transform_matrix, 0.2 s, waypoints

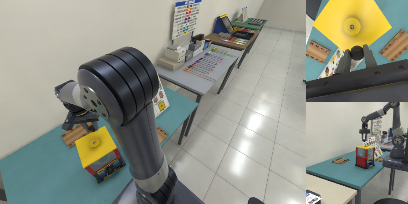R 434 31 1061, 0 -1 -100, 62 78 0, 30. Base. Camera -5 92 1560, 47 -54 -70, -75 -66 0
matrix: -0.781 0.624 0.003 0.434 0.624 0.781 -0.008 0.031 -0.007 -0.004 -1.000 1.061; gripper: 0.030
base: 0.000 0.000 0.000

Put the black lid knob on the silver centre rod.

matrix: -0.998 0.057 -0.002 0.396 0.057 0.998 -0.004 0.059 0.001 -0.004 -1.000 1.053; gripper: 0.020
base: -0.001 0.001 0.000
